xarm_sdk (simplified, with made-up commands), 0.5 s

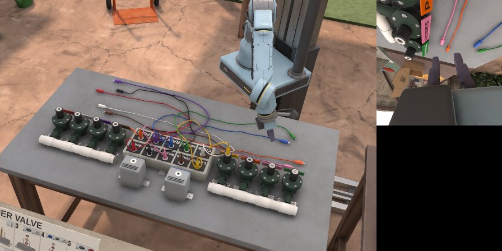R 397 533 149, -17 29 -94, -41 -89 -21, 27. Base. Camera 1264 1303 1268, -39 -60 -69, -85 52 3
arm.set_servo_cartesian([397.2, 533.4, 148.8, -167.7, 15.8, -21.3])
arm.set_gripper_position(314)
base.move(0.0, 0.0, 0.0)

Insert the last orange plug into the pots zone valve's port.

arm.set_servo_cartesian([352.5, 555.1, 112.7, -171.8, 34.3, -33.0])
